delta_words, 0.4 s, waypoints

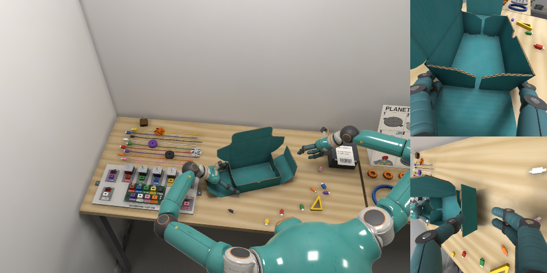R 414 1275 978, -56 80 21, 83 53 19, 47, tips 0 -33 146, 12 31 147, -12 32 147. L 76 1372 915, 78 59 19, 26 -3 -97, 126, tips 0 78 144, 12 -80 144, -12 -75 146. Base. Camera 1406, -3 76 65, 100 3 0

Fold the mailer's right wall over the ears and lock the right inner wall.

R right 12 down 6 near 1 cw 1 tipleft 4 open 1t500500500i500501500m500500500 L right 0 tipaway 0 close 4t500494502i500507503m500504501 B500500500
